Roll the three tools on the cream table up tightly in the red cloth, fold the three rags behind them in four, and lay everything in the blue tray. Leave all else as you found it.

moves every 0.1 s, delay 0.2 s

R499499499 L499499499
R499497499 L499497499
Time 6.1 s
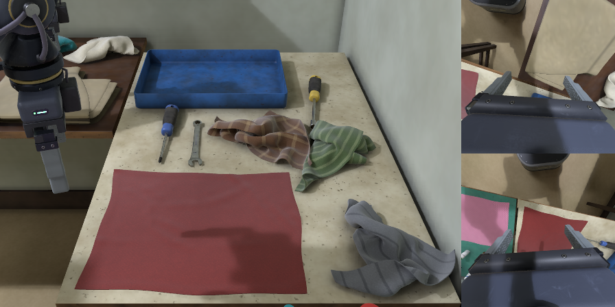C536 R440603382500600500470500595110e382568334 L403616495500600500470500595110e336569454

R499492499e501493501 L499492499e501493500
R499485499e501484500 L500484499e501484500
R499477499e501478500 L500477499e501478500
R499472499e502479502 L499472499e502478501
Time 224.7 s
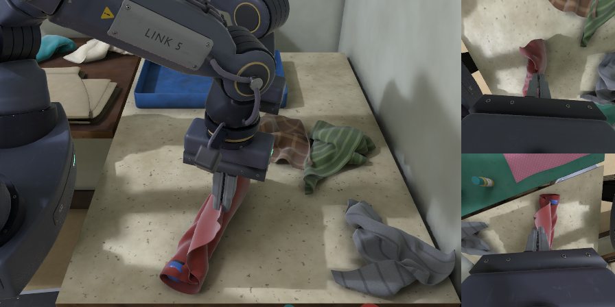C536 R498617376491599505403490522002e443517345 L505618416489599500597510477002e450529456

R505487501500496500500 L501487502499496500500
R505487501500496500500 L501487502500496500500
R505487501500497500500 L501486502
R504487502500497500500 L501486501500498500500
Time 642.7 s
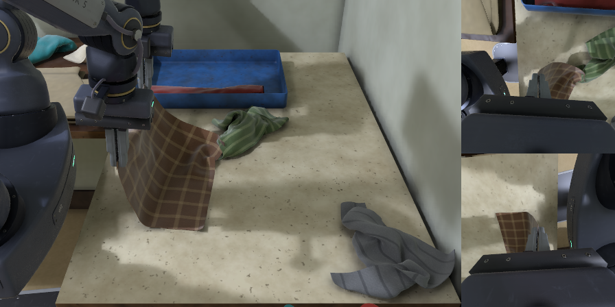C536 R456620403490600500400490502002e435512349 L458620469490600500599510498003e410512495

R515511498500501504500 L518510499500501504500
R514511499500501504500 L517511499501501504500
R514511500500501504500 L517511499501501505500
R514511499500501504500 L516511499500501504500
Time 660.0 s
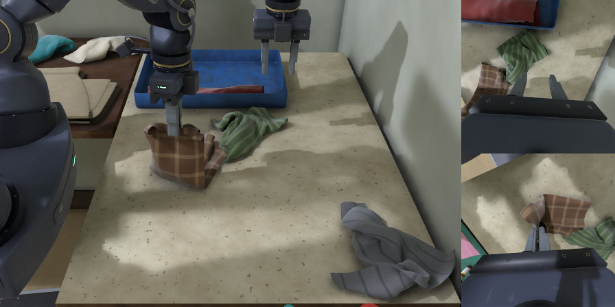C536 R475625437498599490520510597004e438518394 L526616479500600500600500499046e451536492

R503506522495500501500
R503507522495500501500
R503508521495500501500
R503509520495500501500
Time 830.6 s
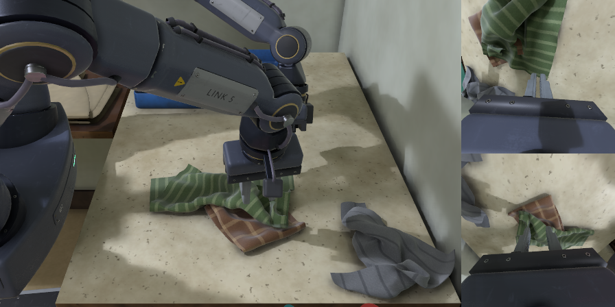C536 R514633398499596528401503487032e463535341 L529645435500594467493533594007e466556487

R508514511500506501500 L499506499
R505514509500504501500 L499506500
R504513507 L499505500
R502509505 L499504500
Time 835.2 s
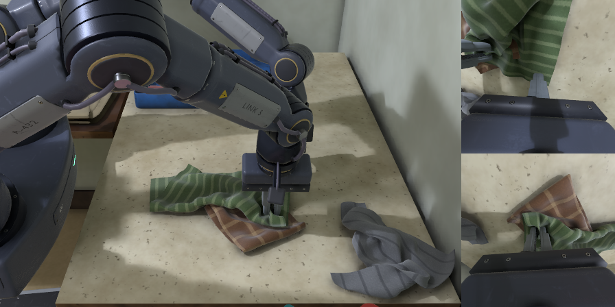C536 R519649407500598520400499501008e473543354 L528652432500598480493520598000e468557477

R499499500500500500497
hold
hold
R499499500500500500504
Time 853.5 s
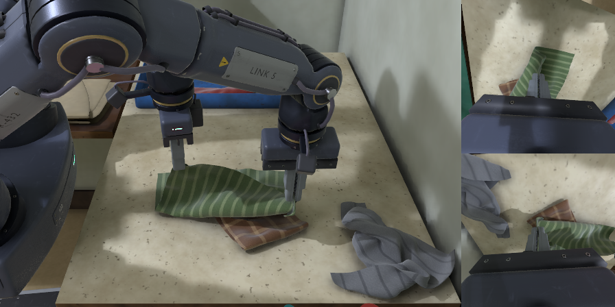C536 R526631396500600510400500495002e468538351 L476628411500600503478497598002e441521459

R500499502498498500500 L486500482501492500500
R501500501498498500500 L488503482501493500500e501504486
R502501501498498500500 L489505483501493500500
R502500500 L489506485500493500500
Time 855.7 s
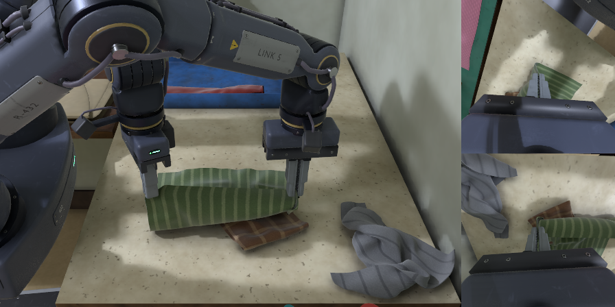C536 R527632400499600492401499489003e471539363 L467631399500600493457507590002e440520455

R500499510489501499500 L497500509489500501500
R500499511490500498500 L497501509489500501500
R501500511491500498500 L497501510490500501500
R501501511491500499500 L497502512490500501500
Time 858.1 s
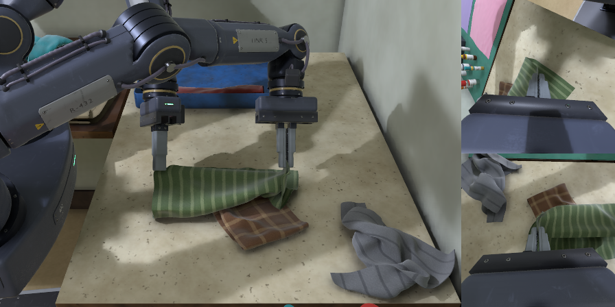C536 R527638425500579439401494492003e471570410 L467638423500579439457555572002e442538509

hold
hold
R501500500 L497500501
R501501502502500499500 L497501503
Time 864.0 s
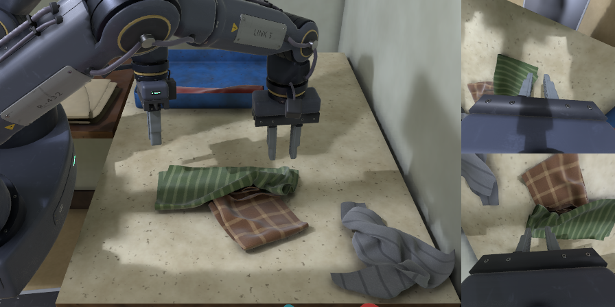C536 R525632425501600500401501490028e472543375 L463636443499598480472519594022e429519493

R498501500 L500500497501508498500
R497502500 L500500496501512498500
R496503500 L501501495501514498500
R496503500501500501500 L501501494502517497500
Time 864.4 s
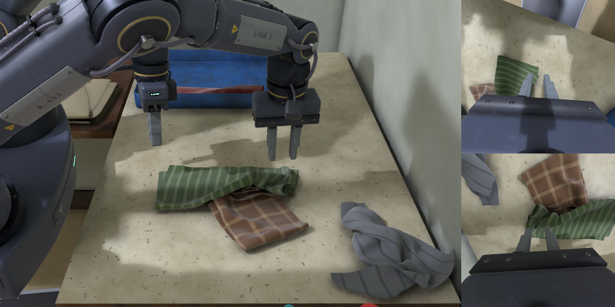C536 R524633426501600501401501490032e472543374 L463636443499598481479518596027e430519492

R496503500 L501500493502518497500
R496503500501500500500 L501501493502518497500
R496503501501501500500 L501501494502517497500
R497503501 L501501494502517497500
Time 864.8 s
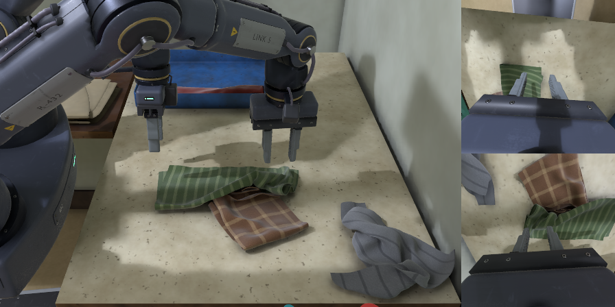C536 R523634426500600502401500490036e473543374 L464637440498599484503516599046e433521491

R496504500501500500500 L501500494502518497500
R496504500 L502501494502518497500e509506500
R496503500502500500500 L502501494502517497500
R496503501 L501501494502517498500
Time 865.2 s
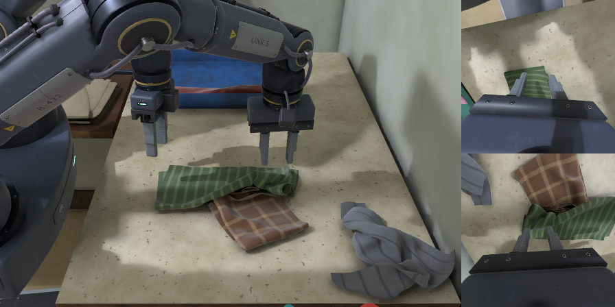C536 R522636426500600503400500490036e473543373 L465637438499599487529513595046e436522490

R496503500 L501501493502518498500
R496503500501500500500 L502501493502518497500
R497503500 L502503493502517498500
R498503500501500500500 L501504492502516499500
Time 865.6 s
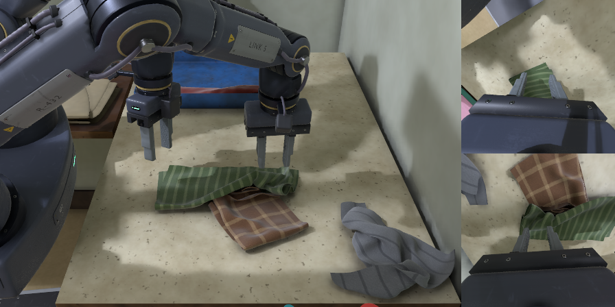C536 R521638426500600505400500490036e473543372 L466638435499599490552509585046e439524489

R498504500501500500500 L502504492502517499500
R498505500502500500500 L502505492502517499500
R497504500 L502505492502516499500
R498504500501500500500 L502505491502516499500
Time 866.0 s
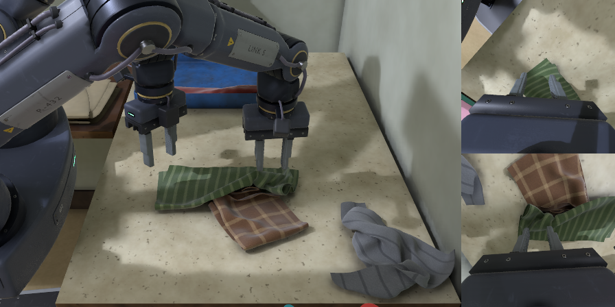C536 R520639426500600506400501490036e473543372 L467640432499600493571506570046e444526487

R498504500501500500500 L502504492502516499500
R498504499 L502505492502516499500
R498504500501500500500 L502505492502516499500
R498504500 L502505491502516499500
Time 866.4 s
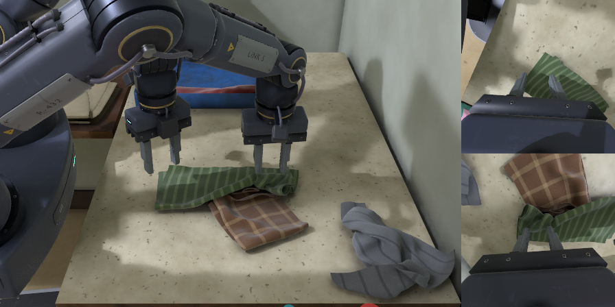C536 R520642426500600508400500490036e474544371 L468642429499600496585503552046e448529484

R497505500502500500500 L502505492502516499500
R497505499 L502506493502515499500
R498506499 L501508494502513499500
R499507499 L501509495501512499500e510511497
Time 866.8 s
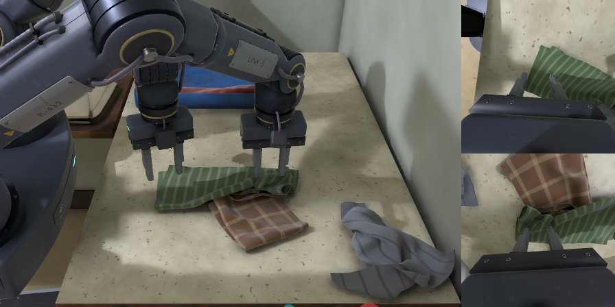C536 R519644426500599510400501490036e474545370 L469644426499600499595501531046e452532480

R499509499 L500510497500511500500
R498509499 L500511498500510500500
R498508499 L500510497500508500500
R498507499 L500508497500507500500
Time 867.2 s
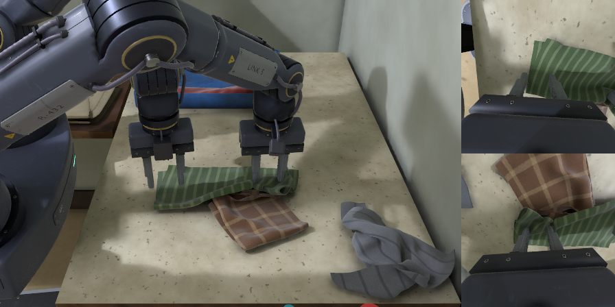C536 R519648426500599510400501490036e475546371 L470649424500600500599500513046e456537479

R499505499 L500506498500505500500
R499503500 L500504499500503499500
R499501500
hold
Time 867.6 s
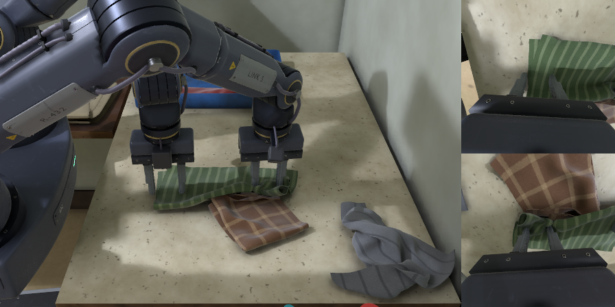C536 R518650426500599510400501490036e476548371 L470652423500600500600500506046e458539478

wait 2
R499500500
R499501500 L499501500
L499502500
R499501500 L499502500
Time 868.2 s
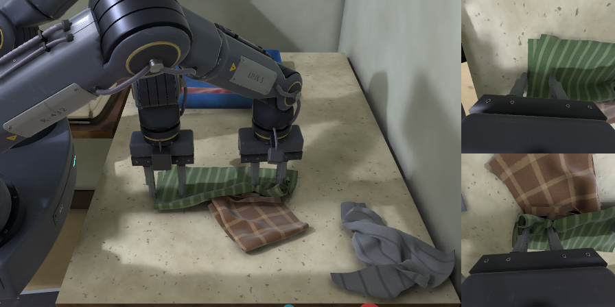C536 R518650426500599510400501490036e476548371 L470652423500600500600500505046e458539477

R499501500 L499502500
R499502500 L499502500
L499502500
hold
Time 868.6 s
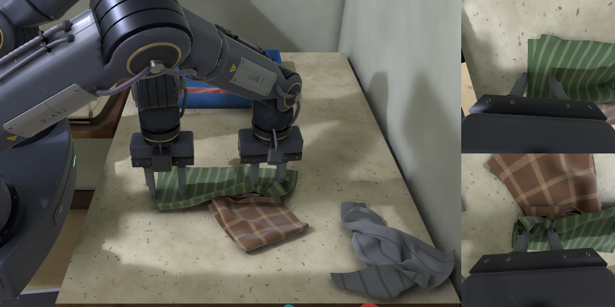C536 R518651426500599510400501490036e476548371 L470653423501600500600499505046e458539477

R500500500
hold
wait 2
L499502500500500501493
hold
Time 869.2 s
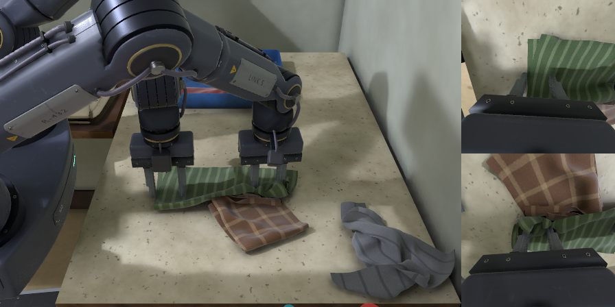C536 R518651426500599510400501490036e476548371 L470653423501600500600499505046e458539477

hold
L499502500500500500504
L498502500500500500493
hold
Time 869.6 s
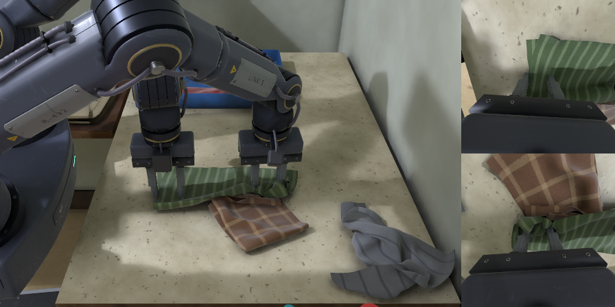C536 R518651426500599510400501490036e476548371 L470653423501600500600499505039e458539477

L499501500
L499501500500500501504
L499502500500500501497
hold
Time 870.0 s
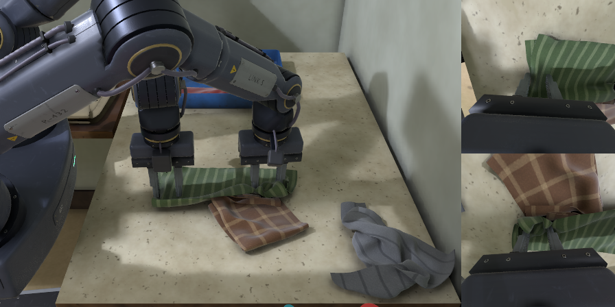C536 R518651426500599510400501490036e476548371 L470653423500600500600500505032e458539477

hold
hold
hold
hold
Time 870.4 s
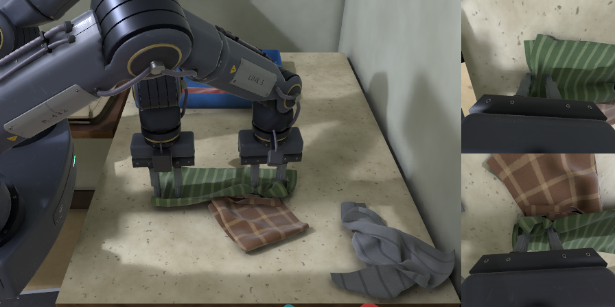C536 R518651426500599510400501490036e476548371 L470653423500600500600500505029e458539477

hold
L498501501
L498501501500500500504
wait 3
L498501500500500501504
L499501500500500501497
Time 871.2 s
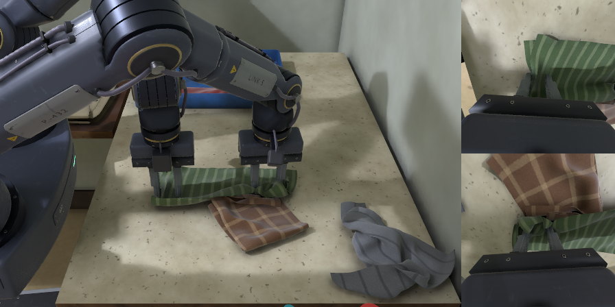C536 R518651426500599510400501490036e476548371 L470653423501600500600499505033e458539477

hold
hold
hold
L498502500500500500493
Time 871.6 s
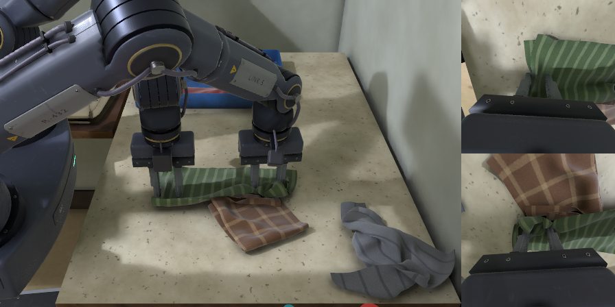C536 R518651426500599510400501490036e476548371 L470653423500600500600500505030e458539477

hold
L498502500500500500493
hold
L498501501500500501493
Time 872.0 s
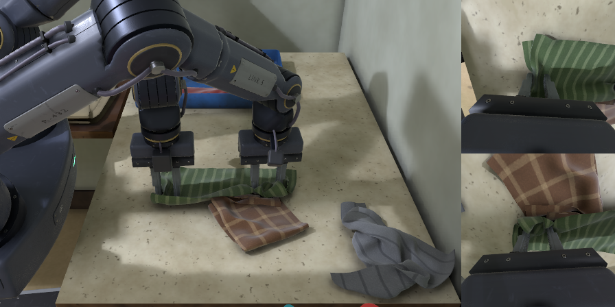C536 R518651426500599510400501490036e476548371 L470653423501600500600499505017e458539477

hold
L499502500500500500496
L499502500
L499502500500500500497
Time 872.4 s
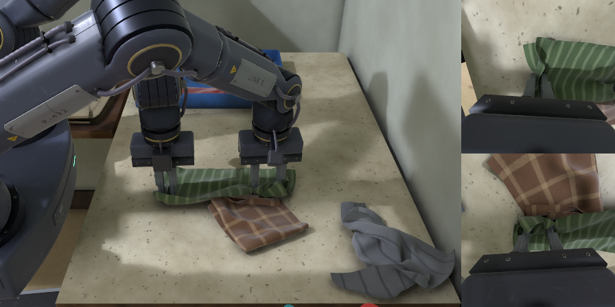C536 R518651426500599510400501490036e476548371 L470653423500600500600500505007e458539477

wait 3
L499501500500500500497
L499502500500500500504
hold
hold
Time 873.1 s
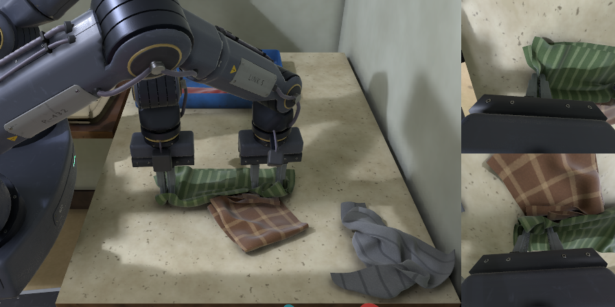C536 R518651426500599510400501490036e476548371 L470653423501600500600499505004e458539477

hold
L499501500
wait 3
R499498499
R499497499
R499496498
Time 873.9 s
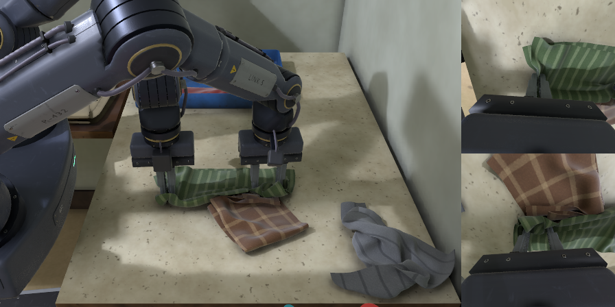C536 R518651426500599510400501490036e476548371 L470653423500600500600500505005e458539477

R499496497500499499500
R499496496
R499497495
R499497494
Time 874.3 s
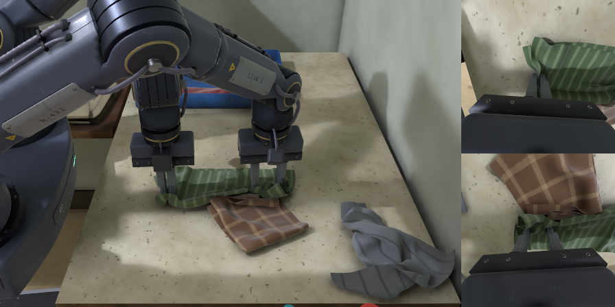C536 R518650425500599510401501490036e475547370 L470653423500600500600500505005e458539477

R498498493
R498499492
R498500491
R498500492
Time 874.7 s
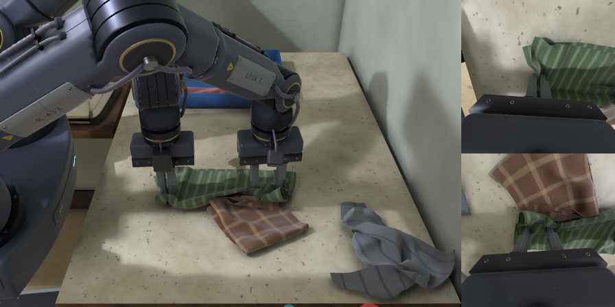C536 R518649422500599510401501490036e475546368 L470653423500600500600500505005e458539477

R498501493
R498501493
R498502494
R498502495
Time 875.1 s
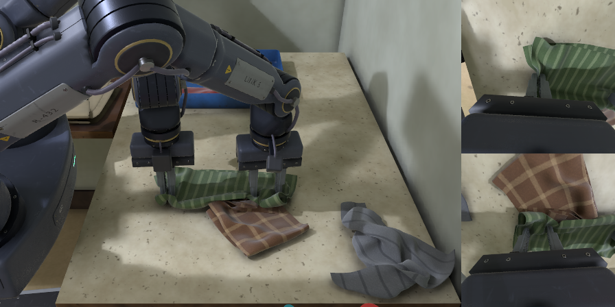C536 R517650419500599510401501490036e474545366 L470653423500600500600500505005e458539477

R498502496
hold
hold
hold
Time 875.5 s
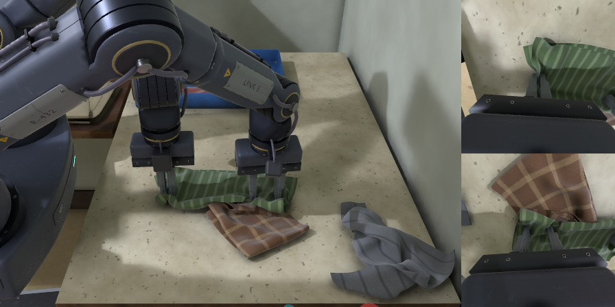C536 R517650418500599510401501490036e474545365 L470653423500600500600500505005e458539477

hold
R499501500
hold
R500501500
R500501500
hold
R499501500
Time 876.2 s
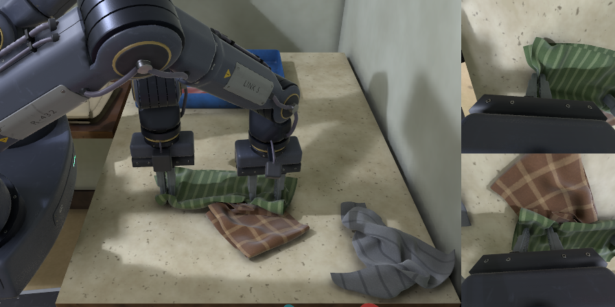C536 R517651418500599510401501490036e475545365 L470653423500600500600500505005e458539477

R499501500
R499501500
hold
hold
